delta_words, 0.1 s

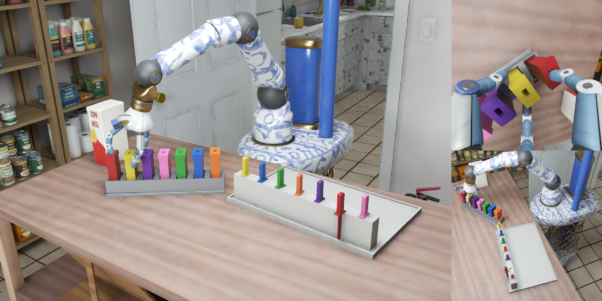R -297 534 1277, -32 95 1, -45 -16 88, 76, tips 0 -44 147, 43 25 144, -38 23 146. Base. Camera 1611, -1 38 92, 100 4 0

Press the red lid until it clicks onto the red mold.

R left 1 up 7 tipright 3 close 6t500500500i492495504m500500500 B500500500
